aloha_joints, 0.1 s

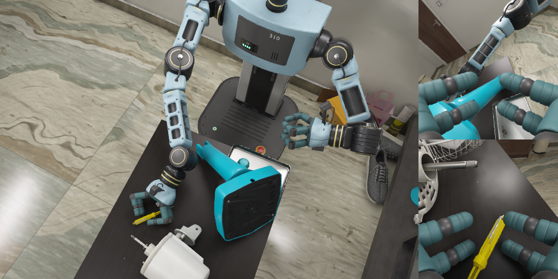R joints 85 -3 -100 34 -147 46 -13, 793 -61 18, 88 -13 -45, -14 -99 0, 29, tips 19 -22 109, 19 22 109, -19 23 109, -19 -23 109. L joints 37 43 5 110 -64 87 -154, 439 178 235, 15 -95 -26, -86 0 -51, 20, tips 19 18 109, 19 -18 109, -19 -18 109, -19 18 109. Torso joints 449. Camera 1023 210 1157, -44 -17 -88, -46 89 5
[0.652, 0.752, 0.079, 1.928, -1.112, 1.518, -2.684, 0.18, 0.019, 0.018, 0.109, 0.019, -0.018, 0.109, -0.019, -0.018, 0.109, -0.019, 0.018, 0.109, 1.481, -0.057, -1.742, 0.594, -2.565, 0.808, -0.227, 0.26, 0.019, -0.022, 0.109, 0.019, 0.022, 0.109, -0.019, 0.023, 0.109, -0.019, -0.023, 0.109, 0.449]

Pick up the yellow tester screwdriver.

[0.653, 0.752, 0.077, 1.926, -1.112, 1.518, -2.685, 0.18, 0.019, 0.019, 0.109, 0.019, -0.018, 0.109, -0.019, -0.018, 0.109, -0.019, 0.018, 0.109, 1.476, -0.060, -1.744, 0.586, -2.567, 0.803, -0.224, 0.25, 0.019, -0.023, 0.109, 0.019, 0.022, 0.109, -0.019, 0.022, 0.109, -0.019, -0.022, 0.108, 0.449]
